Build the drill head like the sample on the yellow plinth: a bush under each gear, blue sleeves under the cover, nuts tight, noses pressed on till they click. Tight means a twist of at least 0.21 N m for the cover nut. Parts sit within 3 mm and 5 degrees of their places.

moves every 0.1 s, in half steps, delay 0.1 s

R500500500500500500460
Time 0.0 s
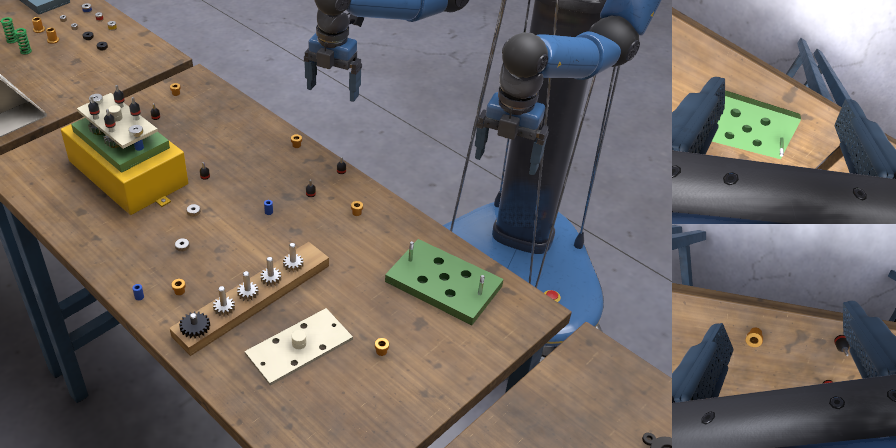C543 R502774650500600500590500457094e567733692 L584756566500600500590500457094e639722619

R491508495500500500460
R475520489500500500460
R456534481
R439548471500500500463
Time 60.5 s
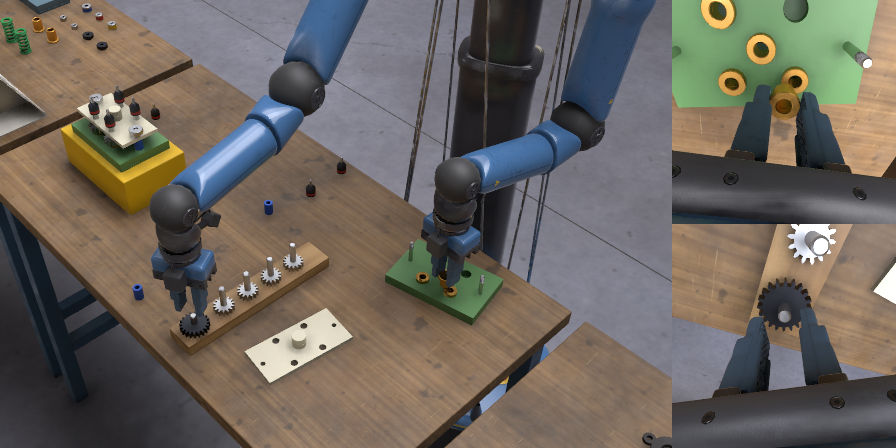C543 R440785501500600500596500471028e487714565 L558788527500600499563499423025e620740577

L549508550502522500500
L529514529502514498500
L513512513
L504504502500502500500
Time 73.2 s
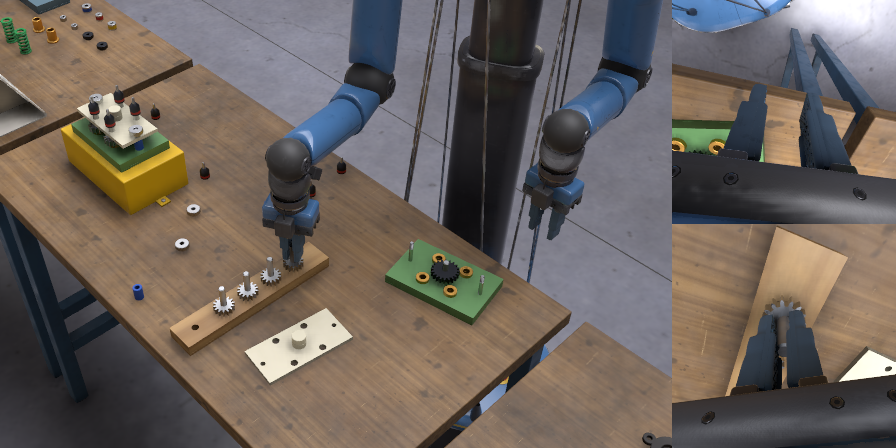C543 R483791539500600500596500472011e520740610 L602780545500600500572500431031e645733611

hold
R500476500
R502452498
R514444498
R534448498500498500500
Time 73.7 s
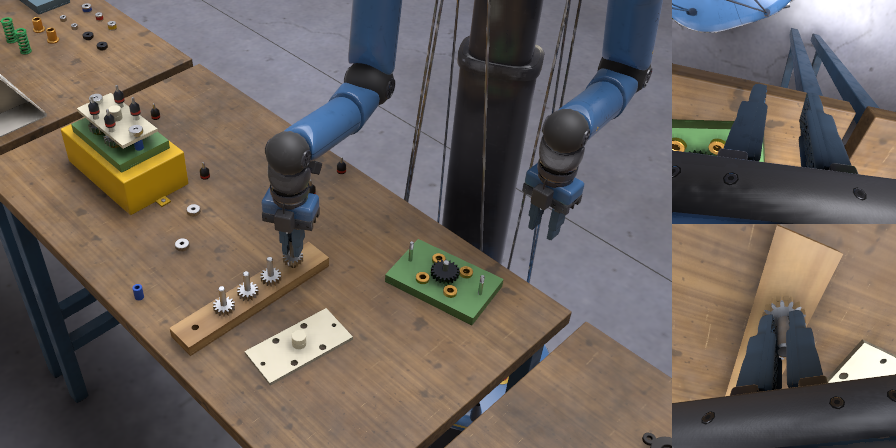C543 R483786539500600500596500472011e520740609 L602780545500600500572500431031e645733611

R563462499
R589478496500498498500
R601488495500496498500
R605492496500496500500
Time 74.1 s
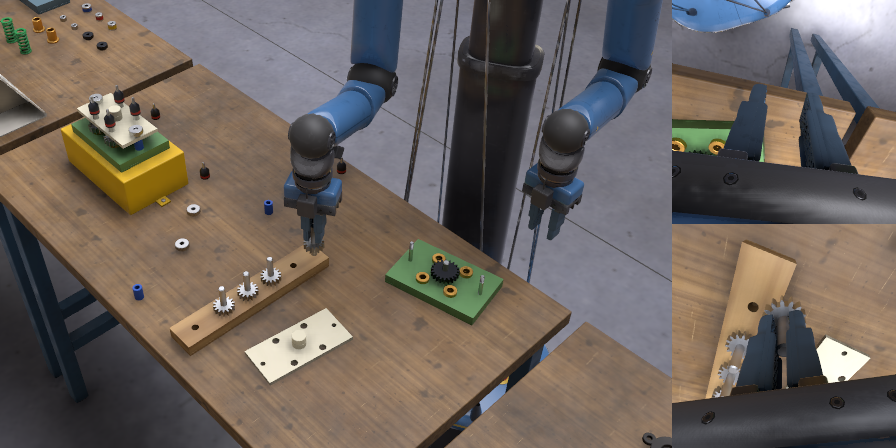C543 R496778539500600500596500473011e522740611 L602780545500600500572500431031e645733611

R607492494500496500500
R607492494500496498500
R607492494
R607492494498498498500
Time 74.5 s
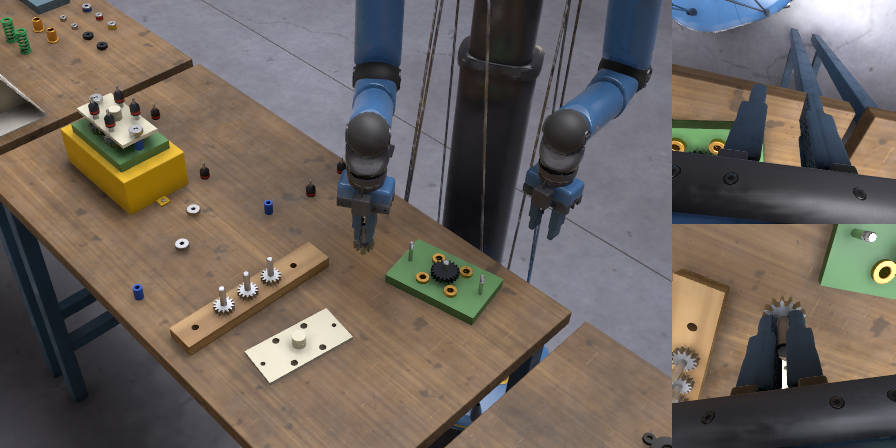C543 R520776537499600500597501476011e524740614 L602780545500600500572500431031e645733611

R607490494496496498500
R607490494
R608494492498496498500
R603498493500496498500
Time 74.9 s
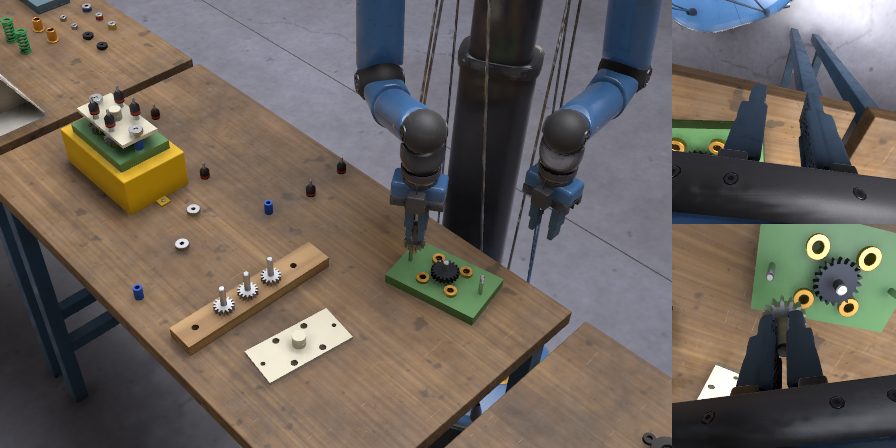C543 R546774536500600498598500478011e526740609 L602780545500600500572500431031e645733611

R589514494502496498500
R571532496504498498500
R545538497
R522532498
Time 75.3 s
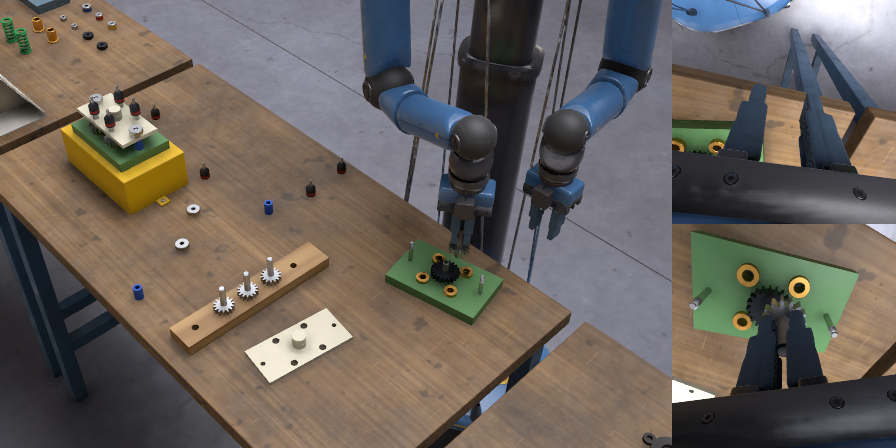C543 R564778535500600500598500481011e530739605 L602780545500600500572500431031e645733611

R510518499
R502506500
hold
hold
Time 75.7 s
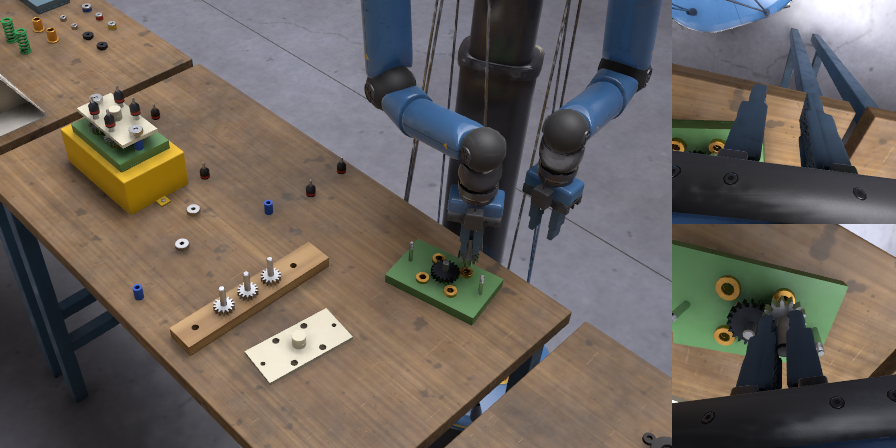C543 R566782535501600500598499480011e530739605 L602780545500600500572500431031e645733611

R500508500500498502500
R500518500500496502500
R500520500
R500514500
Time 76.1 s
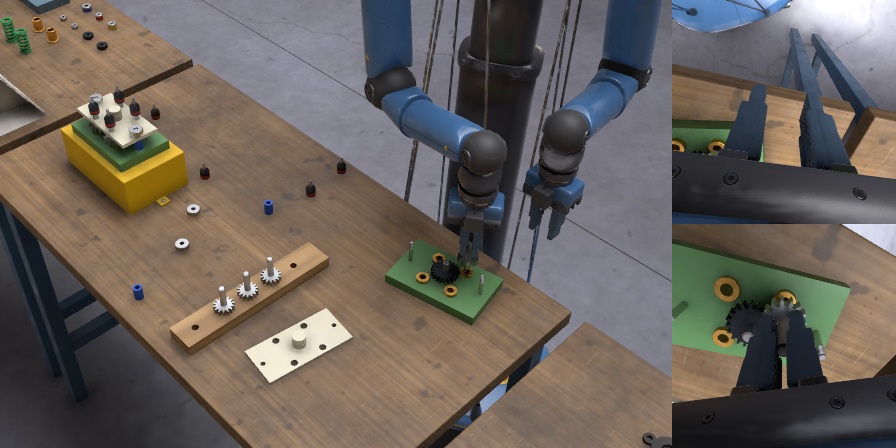C543 R566784535500600500598500482011e530739605 L602780545500600500572500431031e645733611

R500508500
hold
hold
hold
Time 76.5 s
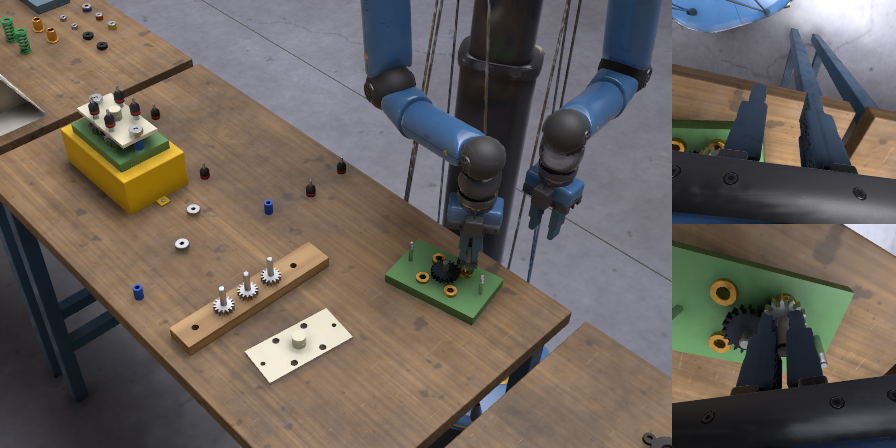C543 R566786535500600500598500482011e530739605 L602780545500600500572500431031e645733611

R500506500
R500516500
R500518500
R500516500
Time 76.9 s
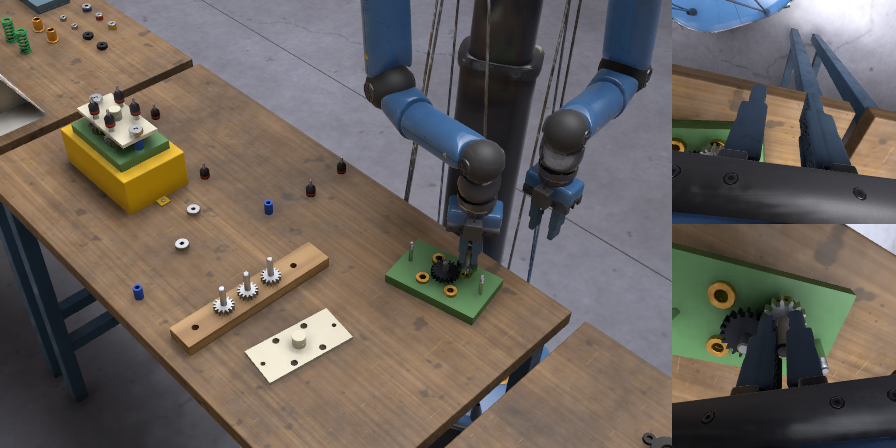C543 R566789535500600500598500482011e530739605 L602780545500600500572500431031e645733611

hold
R500502500
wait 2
R500500500500500500510
R500500500500500500508
hold
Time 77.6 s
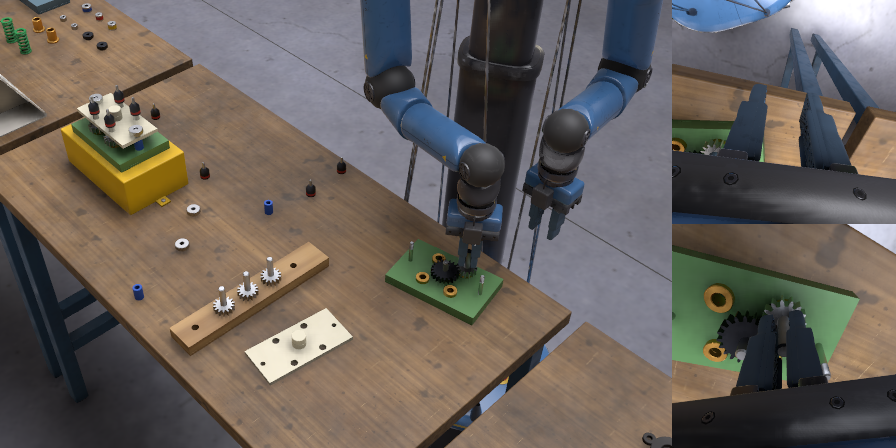C543 R566790535500600500598500482011e530739606 L602780545500600500572500431031e645733611

hold
R500488500
R500466500
R494448499500500500509
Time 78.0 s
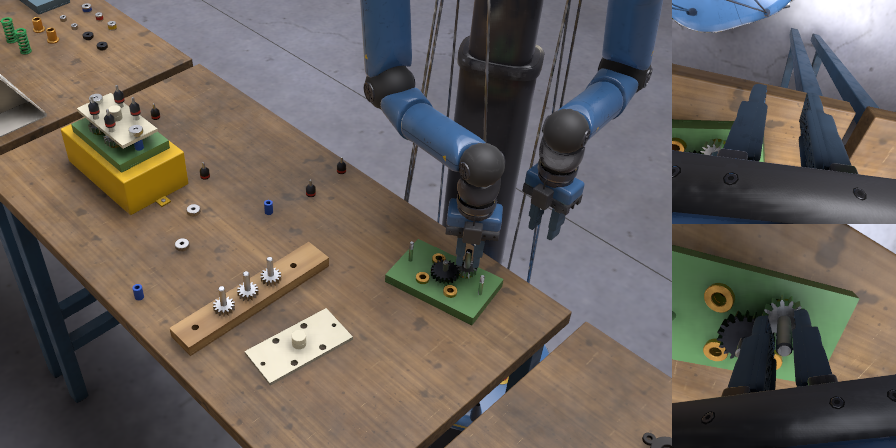C543 R566788535500600500598500482019e530739605 L602780545500600500572500431031e645733611

R484438500
R464446498500502500500
R440468497
R418486497500502500500
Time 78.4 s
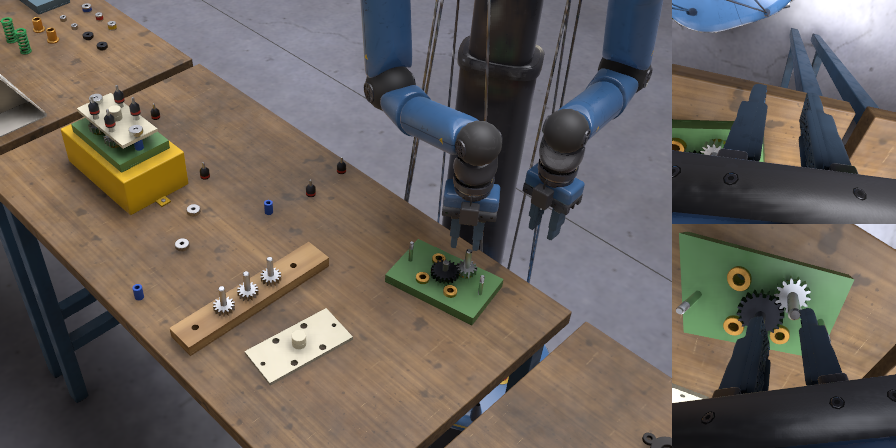C543 R562777535500600500598500482028e530739605 L602780545500600500572500431031e645733611

R404496495500504500500
R398500495
R396500494500502502500
R396500494500504502500
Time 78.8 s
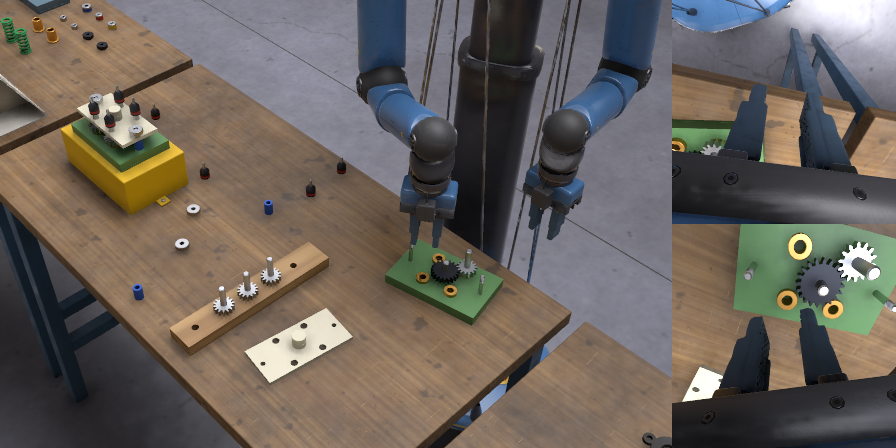C543 R539776533501600500598499479028e525740609 L602780545500600500572500431031e645733611

R398500495
R398500495500504502500
R396502492500504502500
R394502492500504502500
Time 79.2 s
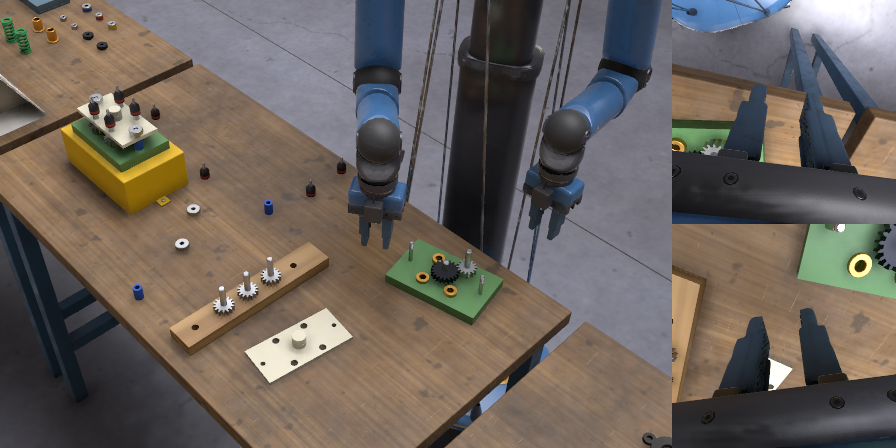C543 R519776533501600500597499477028e524740609 L602780545500600500572500431031e645733611

R396500494
R396500494500502502500
R396500492500504502500
R400502493
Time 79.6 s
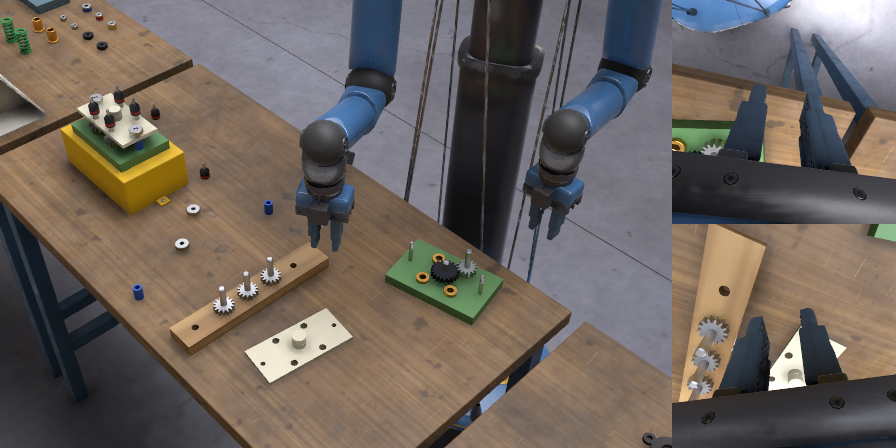C543 R496776531501600500597499475028e520739604 L602780545500600500572500431031e645733611

R406504494500504502500
R424510496
R450516496
R474514499
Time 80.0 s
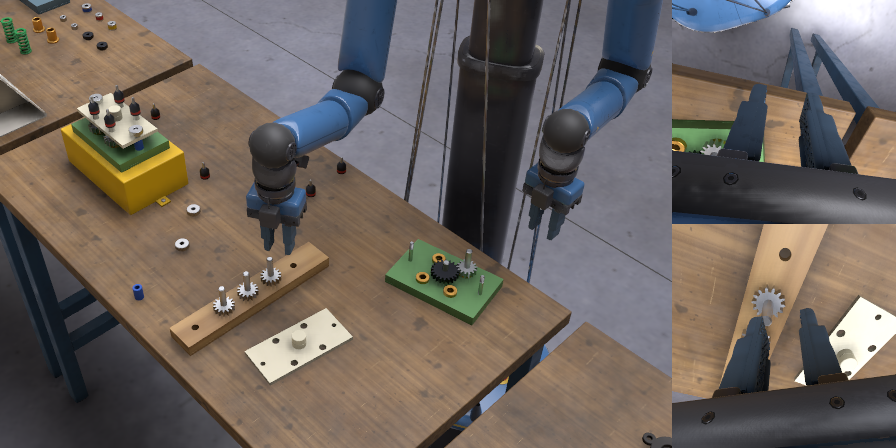C543 R475778530501600500596499472028e513737598 L602780545500600500572500431031e645733611

hold
R498500500
hold
hold
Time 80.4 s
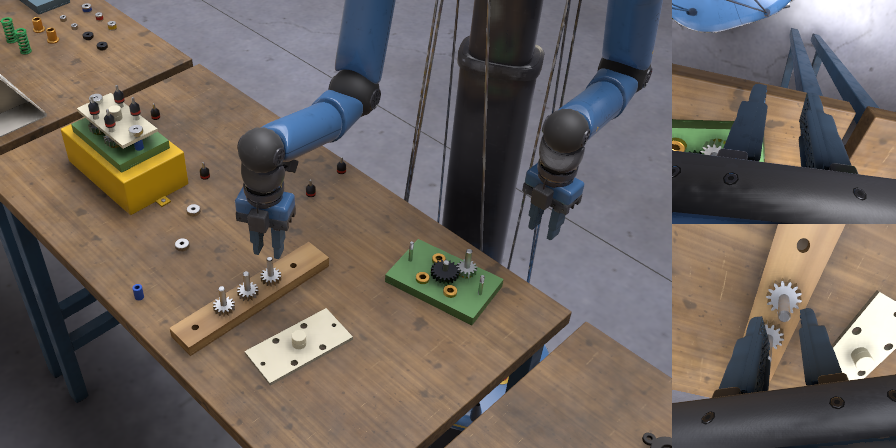C543 R473779530500600500596500472028e513737597 L602780545500600500572500431031e645733611

R500514500
R500530500
R502542500
R502546500
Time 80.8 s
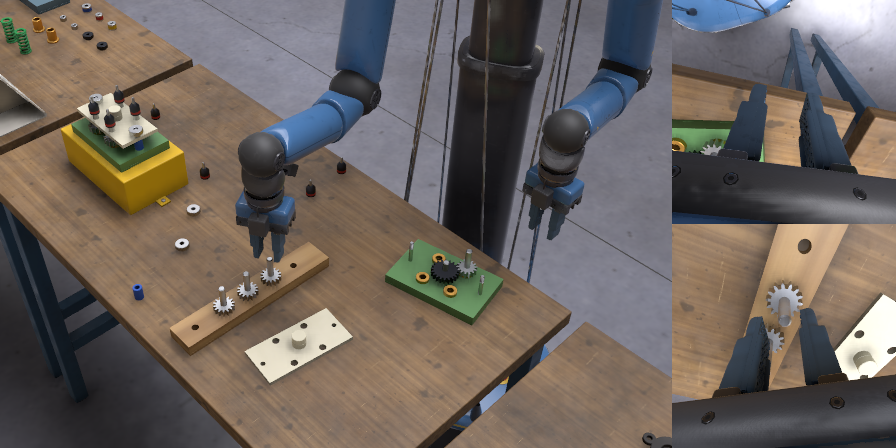C543 R473782530500600500596500472028e513737598 L602780545500600500572500431031e645733611

R500538500
R500526500
R500514502
hold
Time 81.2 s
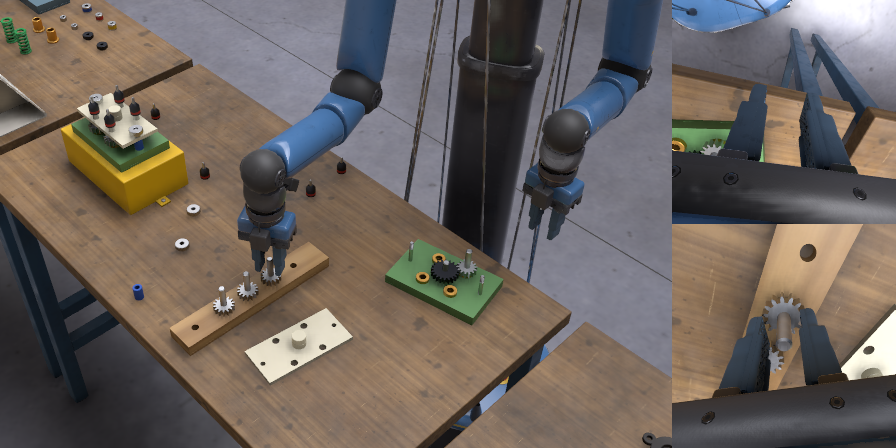C543 R473790530500600500596500472028e513738599 L602780545500600500572500431031e645733611

hold
R500500500500500498472
hold
hold
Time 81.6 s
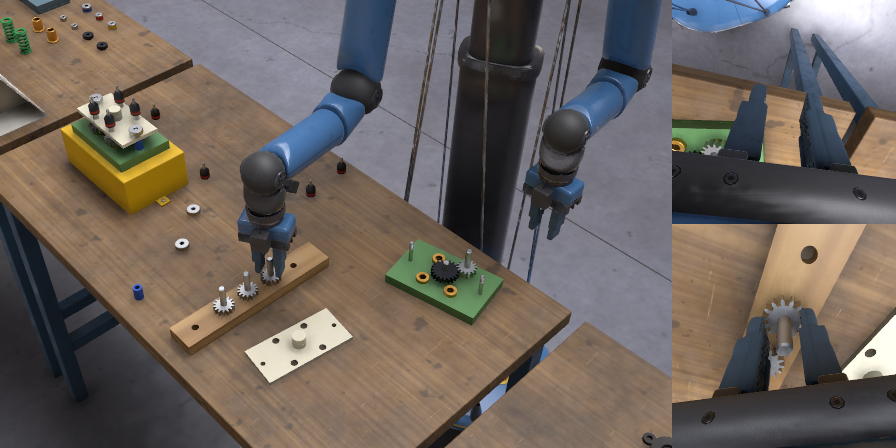C543 R473791530500600500596499472028e513738599 L602780545500600500572500431031e645733611

hold
hold
hold
hold
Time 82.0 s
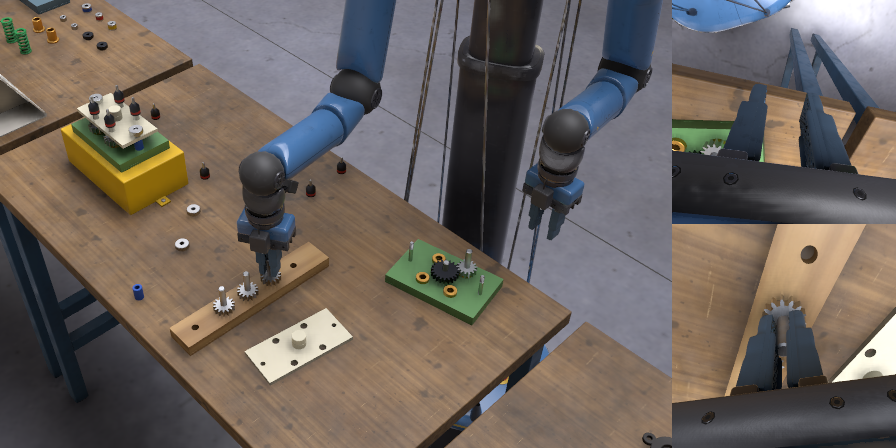C543 R473791530501600500596499472011e513738599 L602780545500600500572500431031e645733611

hold
R502476500
R504452500
R514444498
R533448496502502500500
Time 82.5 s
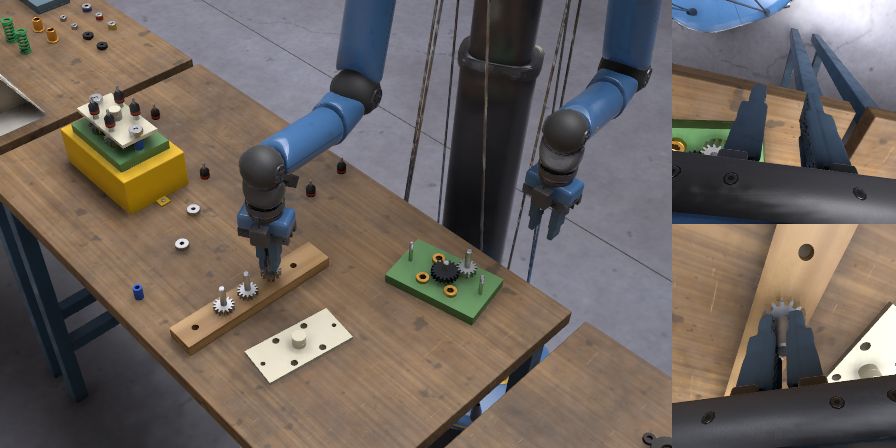C543 R473786530501600500596499472011e513738599 L602780545500600500572500431031e645733611

R561466495502504500500
R585484493500504500500
R599494497
R605494500500504500500
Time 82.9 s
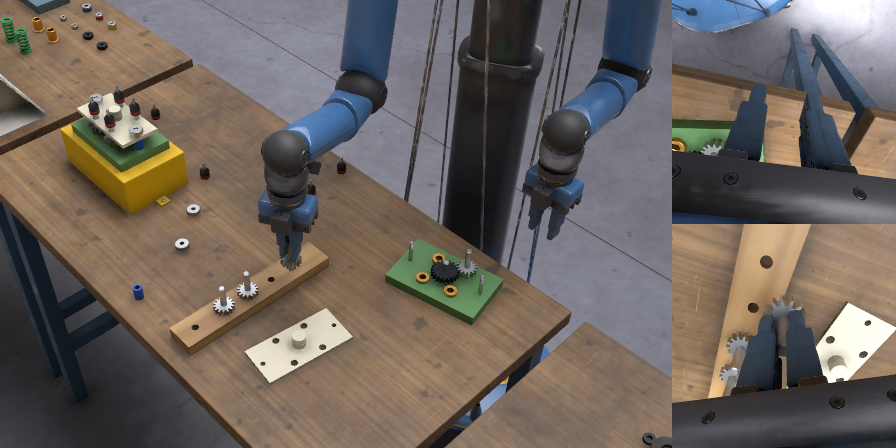C543 R486779529500600500595500470011e517738600 L602780545500600500572500431031e645733611

R606496506
R604496509500504498500
R603496513500504498500
R605496518500504498500
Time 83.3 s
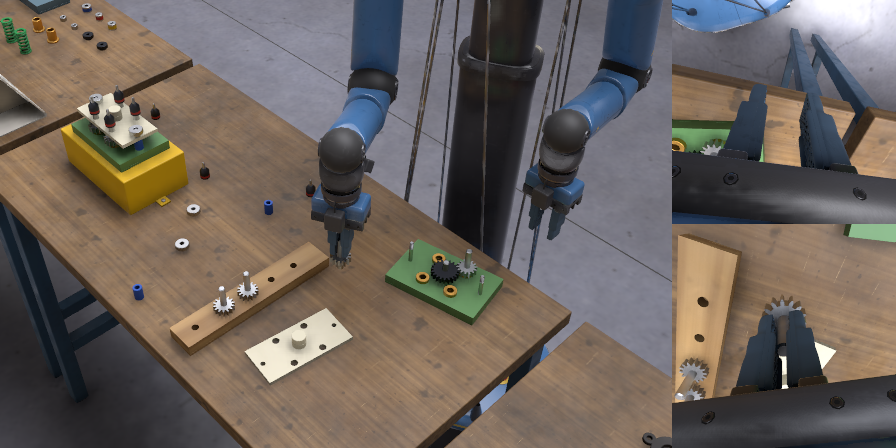C543 R508778530500600500595501467011e522739606 L602780545500600500572500431031e645733611

R604496524498504498500
R602496527500504498500
R599496531500504498500
R599498535500504498500
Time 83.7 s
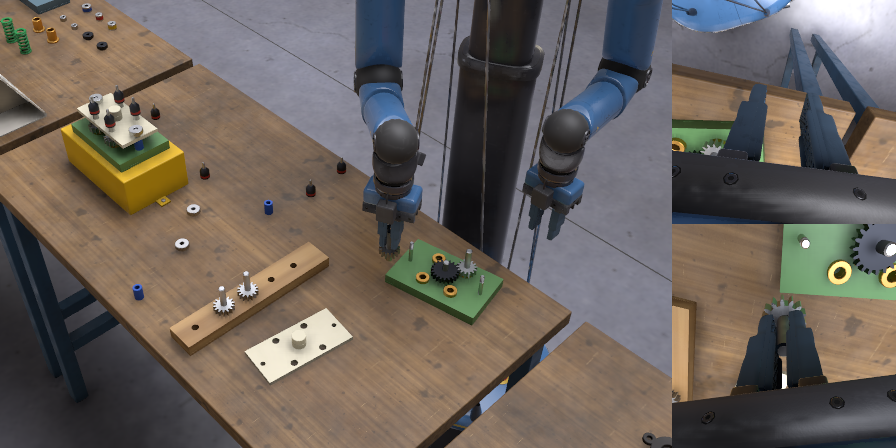C543 R531777535500600500594500465011e525740611 L602780545500600500572500431031e645733611

R587506534500504498500
R571516530
R546524521500502500500
R525526511
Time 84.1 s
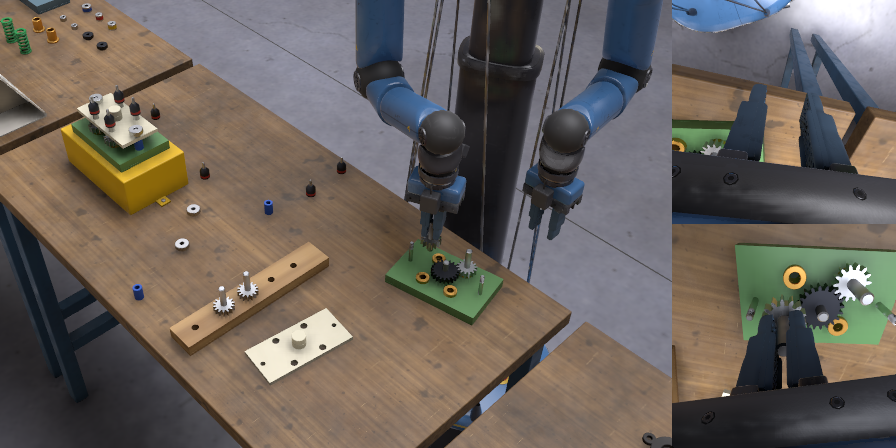C543 R550778542500600500593500462011e525740615 L602780545500600500572500431031e645733611

R509516505
hold
R500500500
hold
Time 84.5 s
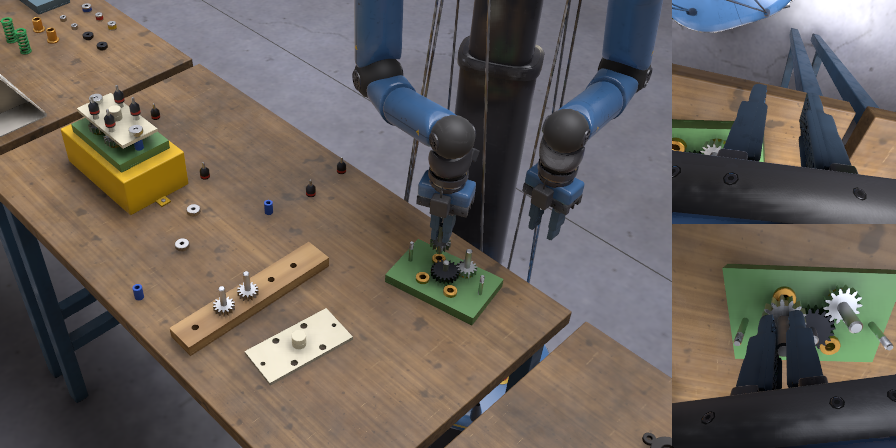C543 R553782543500600500592500462011e524740616 L602780545500600500572500431031e645733611

R500500500
R500508500500502500500
R502518500
R502518500500502498500
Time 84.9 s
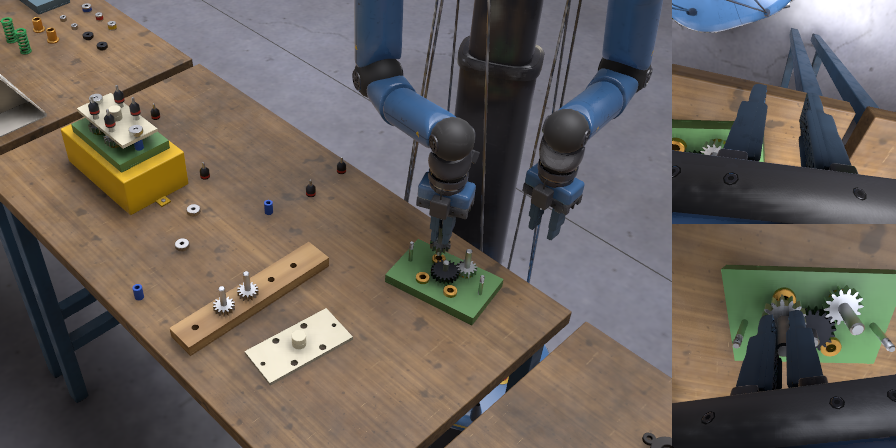C543 R553784543500600500592500461011e524740616 L602780545500600500572500431031e645733611

R500514502
R498508500
R500502500
hold
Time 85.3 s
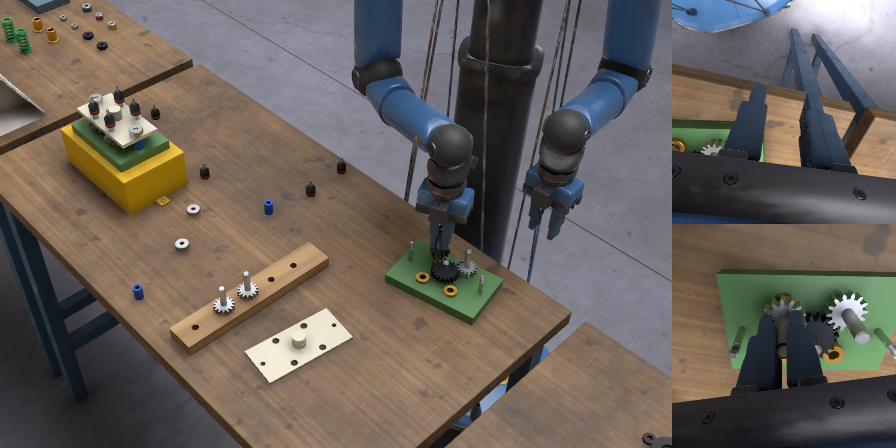C543 R553786543501600500592499460011e524740617 L602780545500600500572500431031e645733611

hold
R500508500
R500516500
R500518500
R500516500
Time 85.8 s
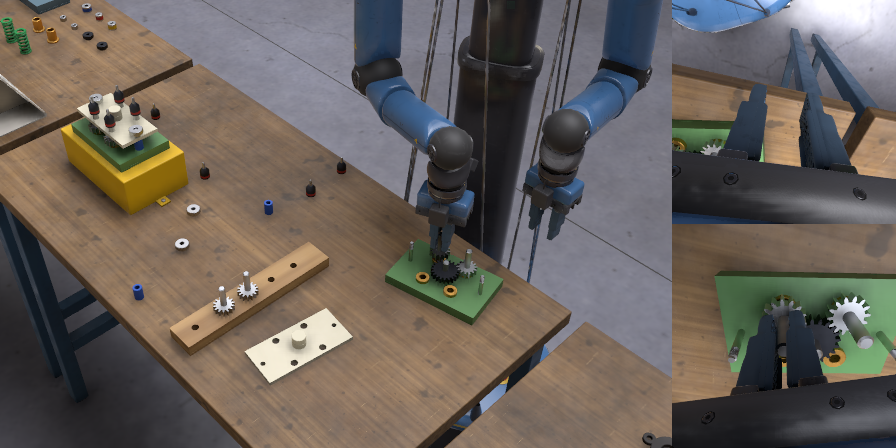C543 R553788543501600500592499460011e524740617 L602780545500600500572500431031e645733611

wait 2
R500500500
hold
R500500500500500500510
R500500500500500500508
hold
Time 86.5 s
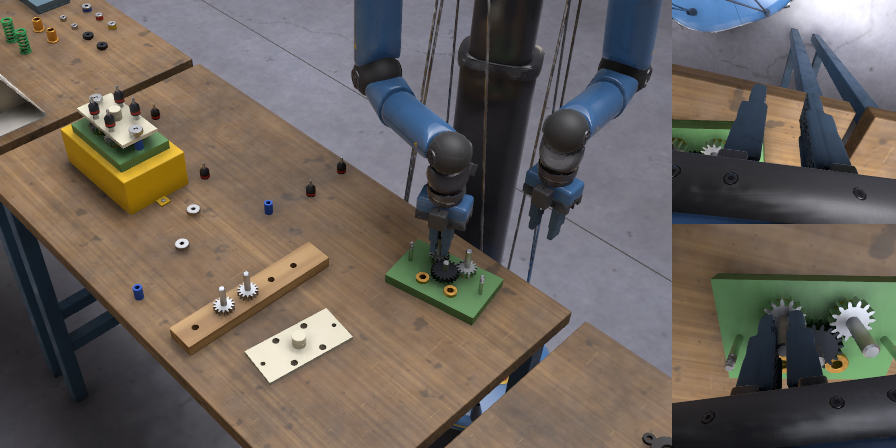C543 R553790543501600500592500460011e524740617 L602780545500600500572500431031e645733611

hold
R500498500
R500478500
R498454500500500500509
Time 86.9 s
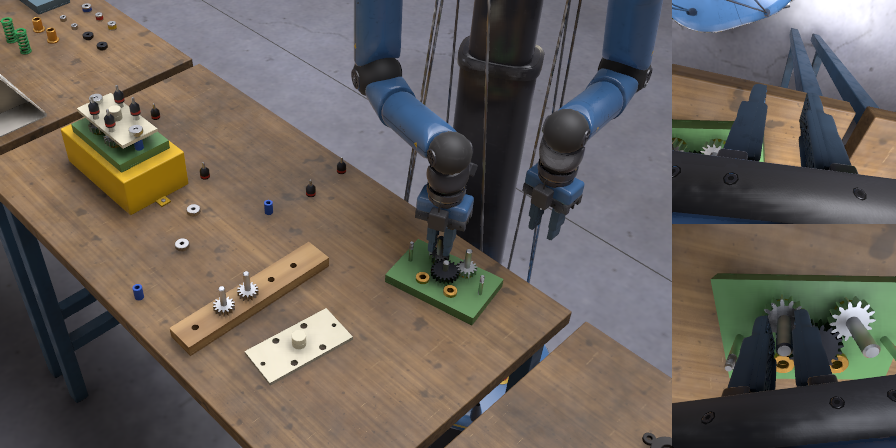C543 R553790543501600500592500460019e524740617 L602780545500600500572500431031e645733611

R490440497
R478438496
R453456489
R430478482
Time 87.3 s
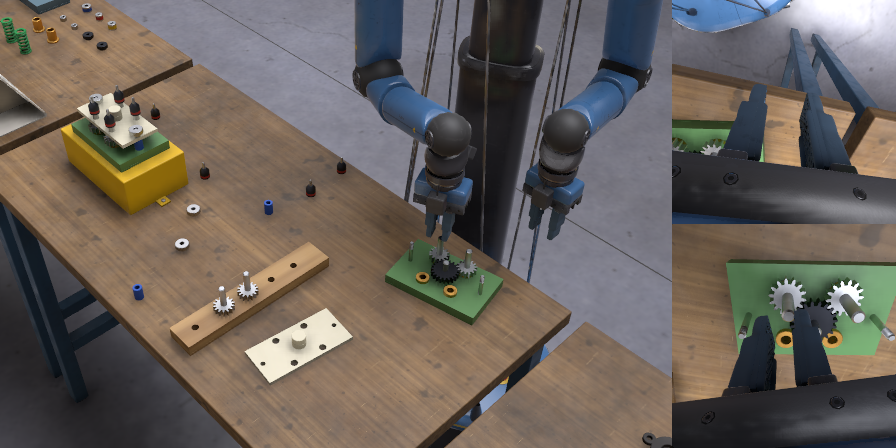C543 R551779543501600500592499460021e525740616 L602780545500600500572500431031e645733611

R412492478500498502500
R402498475
R398500475500498500500
R398500475
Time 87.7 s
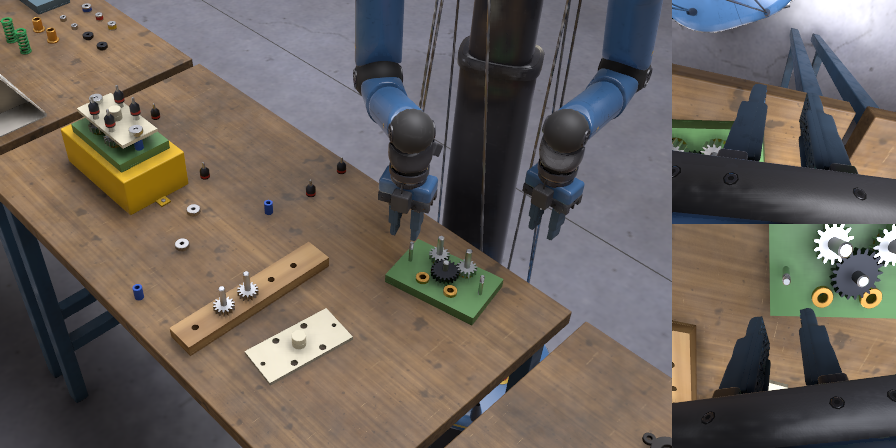C543 R530776538501600500592499461028e524740613 L602780545500600500572500431031e645733611

R400500475500498502500
R400502473
R398502473500498502500
R398500475
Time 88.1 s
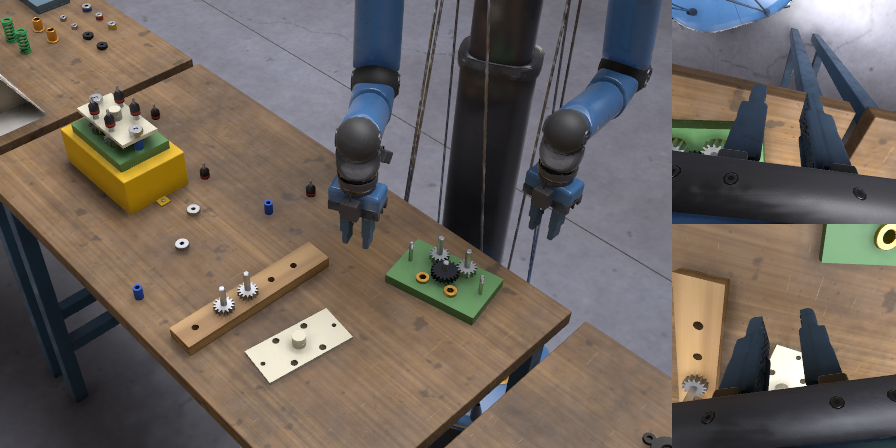C543 R511776533501600500593499462028e523740608 L602780545500600500572500431031e645733611

R398500475500498502500
R398500475
R398500475500498502500
R400502475
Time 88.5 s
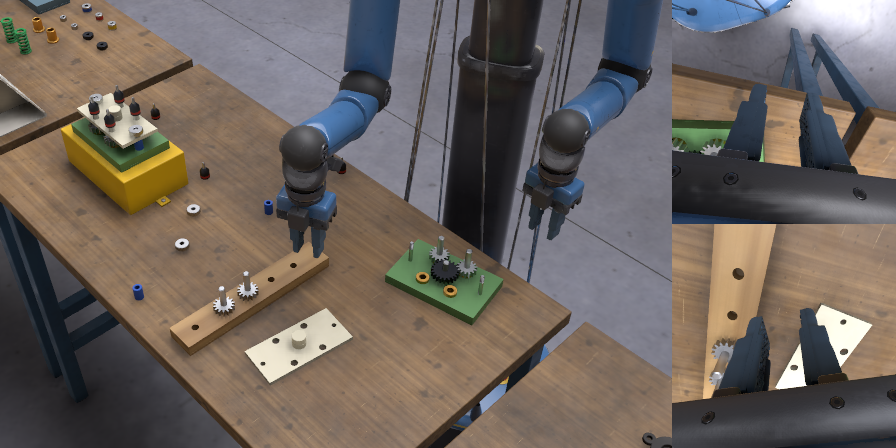C543 R486776527501600500593499464028e515737596 L602780545500600500572500431031e645733611

R404504475500498502500
R416506477
R439512483
R463516492
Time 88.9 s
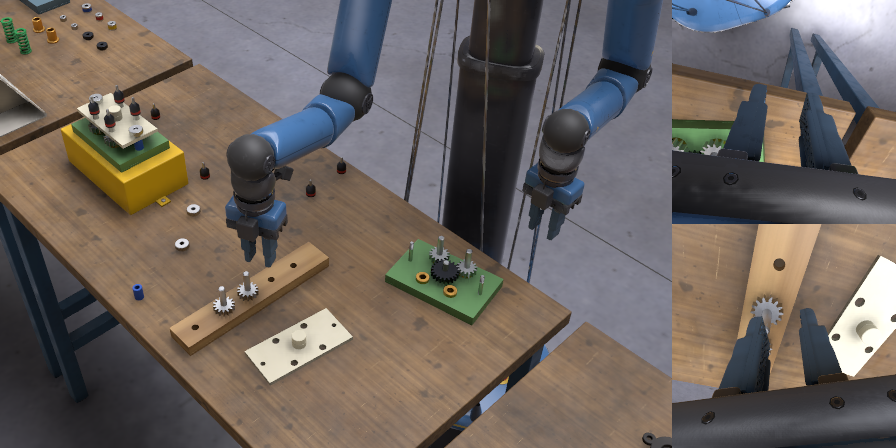C543 R468777522501600500594499465028e508734589 L602780545500600500572500431031e645733611

R484510496
hold
hold
hold
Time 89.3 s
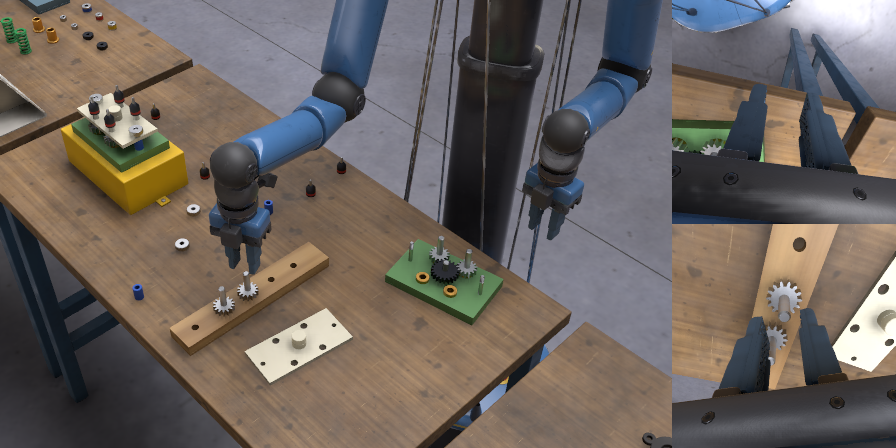C543 R463779521500600500594500465028e505733587 L602780545500600500572500431031e645733611

R500514500
R500530500
R500542502
R500546502
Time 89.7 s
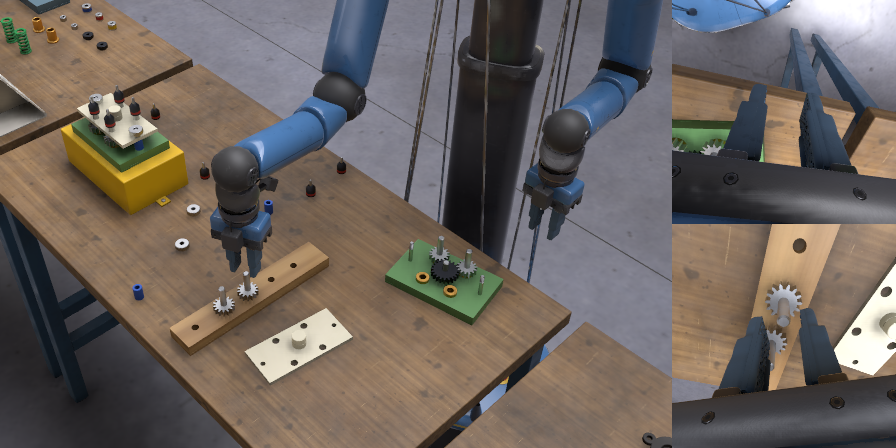C543 R463782521500600500594500465028e505733587 L602780545500600500572500431031e645733611

R500540500
R500528500
R500514500
hold
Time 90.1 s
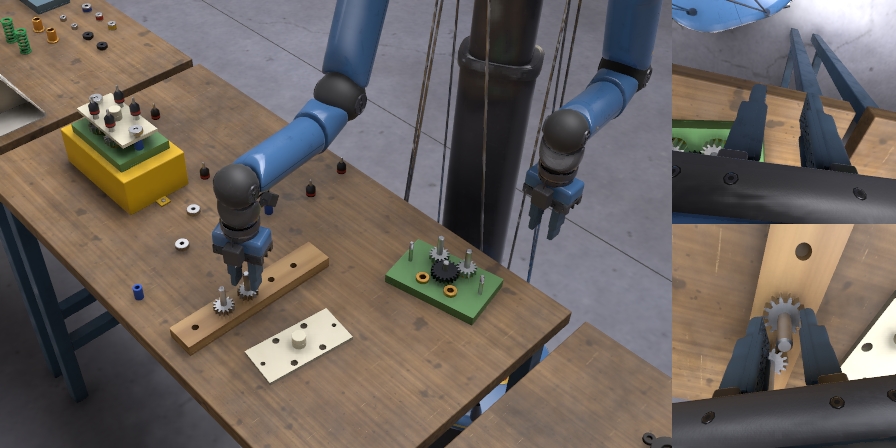C543 R463791521500600500594500465028e506733588 L602780545500600500572500431031e645733611

hold
R502498500500500500472
hold
hold
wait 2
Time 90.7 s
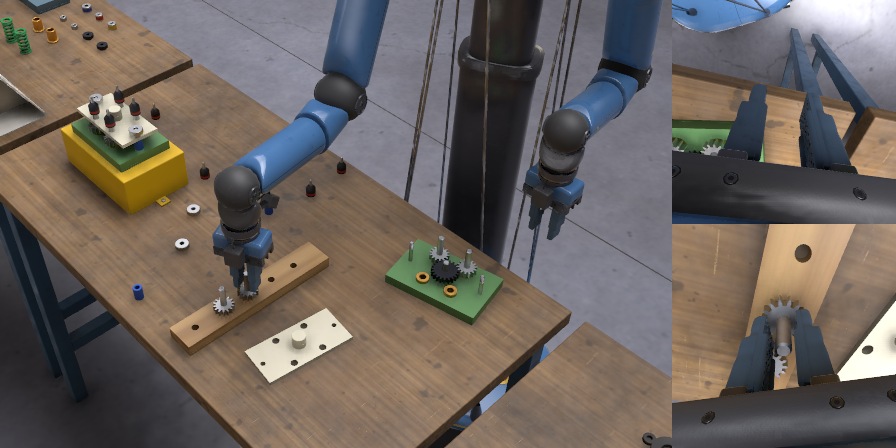C543 R463791521500600500594500465014e506733588 L602780545500600500572500431031e645733611

hold
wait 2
R498478500
R502454500
R512444497
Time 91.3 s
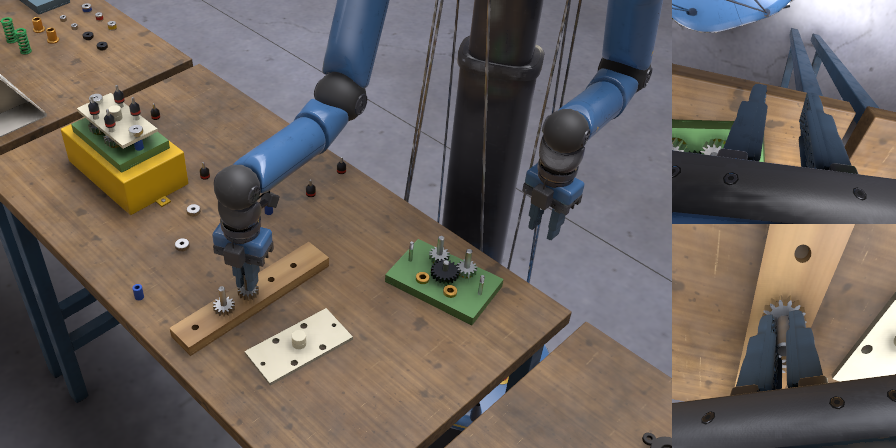C543 R463788521500600500594500465011e506733588 L602780545500600500572500431031e645733611

R531448493
R558466488500502500500
R580486485500504500500
R595496482
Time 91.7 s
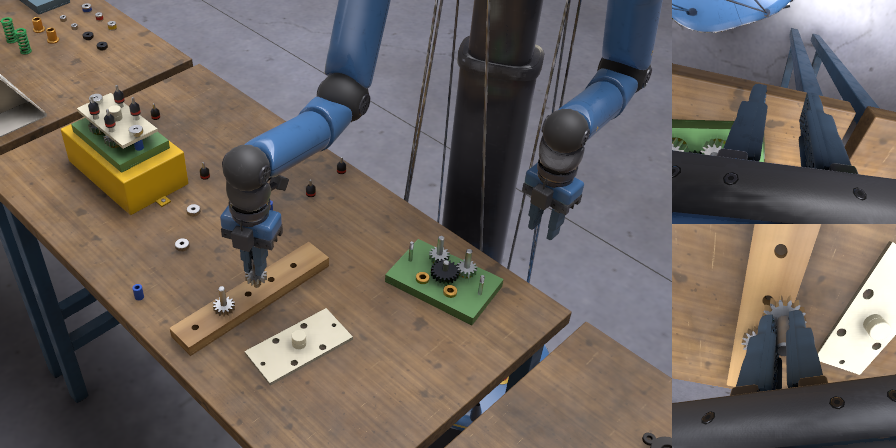C543 R470779519500600500593500464011e508734588 L602780545500600500572500431031e645733611

R600498485500504498500
R604500489500504498500
R604498491500504500500
R603498495500504500500
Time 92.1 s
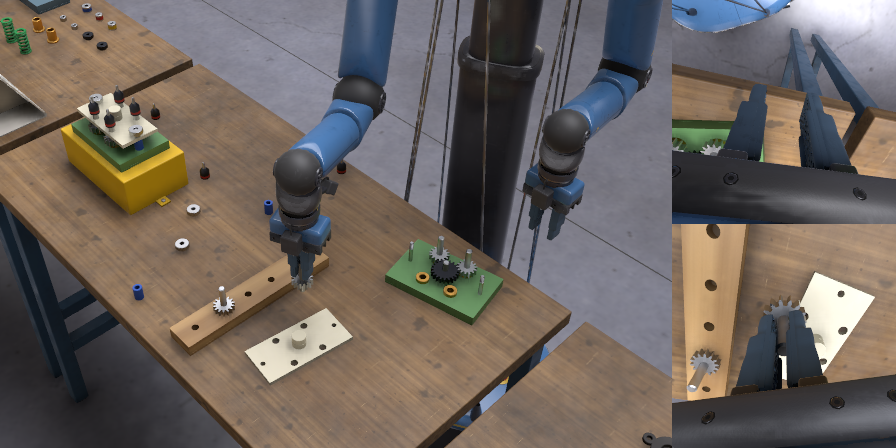C543 R491779516500600500592500461011e516736590 L602780545500600500572500431031e645733611

R603500497500504498500
R602500501500504498500
R602498505
R604498509498504498500
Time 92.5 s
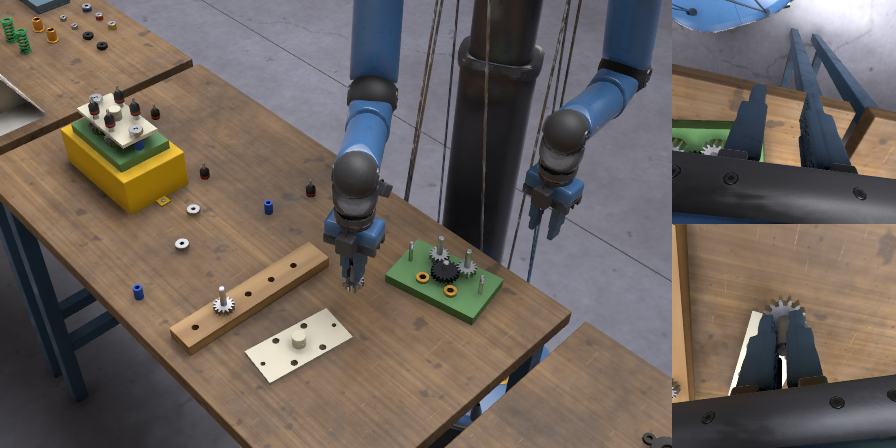C543 R514779515500600501591500459011e522737593 L602780545500600500572500431031e645733611

R603500511
R601500515500504500500
R601498517500504500500
R595502519500504498500
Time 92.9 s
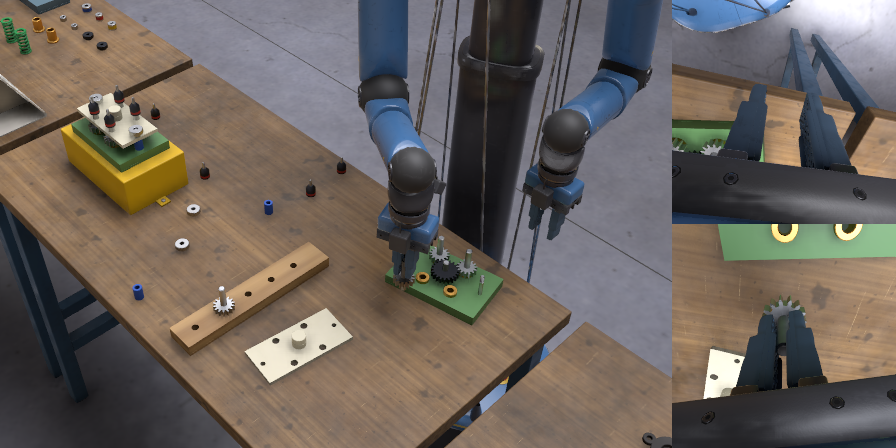C543 R540779519499600500590500456011e528738596 L602780545500600500572500431031e645733611

R584506519500504498500
R561512515
R535514508
R514510504
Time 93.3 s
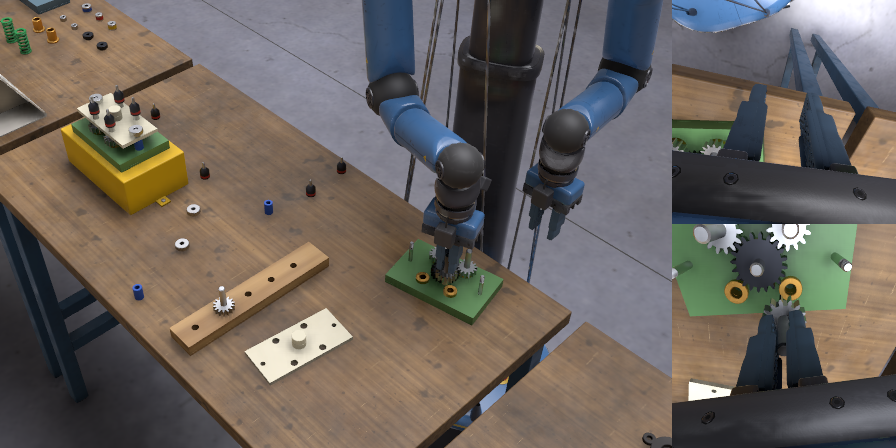C543 R555780522500600500589500454011e531738597 L602780545500600500572500431031e645733611

hold
hold
R500498500
R500500500
